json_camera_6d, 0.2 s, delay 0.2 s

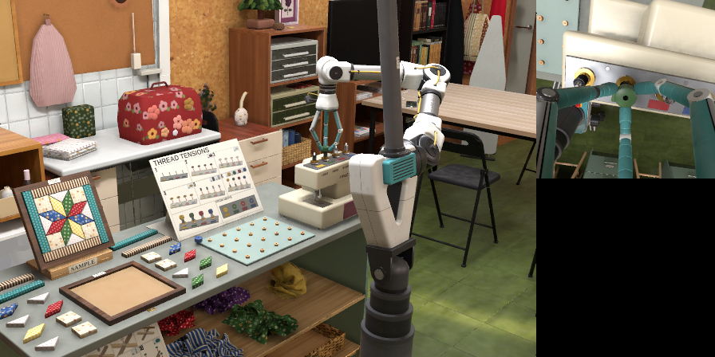R 210 -113 2443, -1 95 32, 89 -14 43, 22, tips 0 -17 199, 15 9 199, -15 9 200. Base. Camera 1717, 1 -95 -32
{"arm": {"position": [0.210, -0.113, 2.443], "rotation": [-0.452, -0.287, 0.845, 0.892, -0.136, 0.431], "gripper": 0.022, "thumb": [0.000, -0.017, 0.199], "index": [0.015, 0.009, 0.199], "middle": [-0.015, 0.009, 0.200]}, "base": [0.000, 0.000, 0.000]}

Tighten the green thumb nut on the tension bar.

{"arm": {"position": [0.210, -0.113, 2.443], "rotation": [-0.880, -0.156, 0.448, 0.475, -0.277, 0.835], "gripper": 0.028, "thumb": [0.000, -0.021, 0.199], "index": [0.017, 0.010, 0.199], "middle": [-0.018, 0.010, 0.200]}, "base": [0.000, 0.000, 0.000]}
